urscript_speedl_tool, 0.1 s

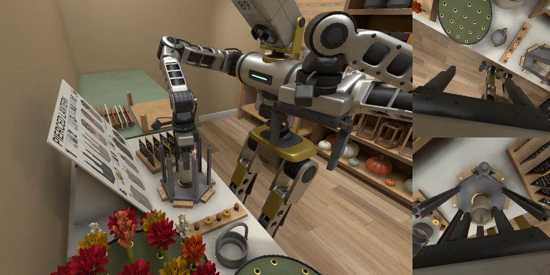R -69 431 620, 0 100 0, -20 0 98, 49. L 188 234 376, 0 100 -1, -67 1 75, 110. Base. Camera 546, 0 48 88, 100 0 0

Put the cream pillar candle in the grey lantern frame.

speedl(in_tool([-0.001, 0.000, 0.027, 0.01, 0.04, -0.04]), a=5) # right
rq_move(155) # right
speedl(in_tool([0.000, 0.000, 0.000, 0.00, 0.00, 0.00]), a=5) # left
rq_move(0) # left
set_base([0.000, 0.000, 0.00])
